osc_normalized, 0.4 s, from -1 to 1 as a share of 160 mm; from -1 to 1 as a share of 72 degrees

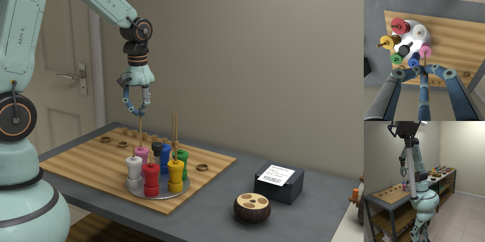R 384 -106 240, 2 -1 -100, 40 92 0, 3, tips 0 -9 146, 9 5 146, -9 4 146. Base. Camera -617 -914 683, 79 51 -35, 55 -84 1

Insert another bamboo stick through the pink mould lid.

[0.006, 0.000, -0.282, 0.000, 0.000, 0.000, 1.00, 0.000, 0.000, 0.000, 0.000, -0.011, 0.004, -0.006, 0.000, 0.003, 0.000, 0.000, 0.000]
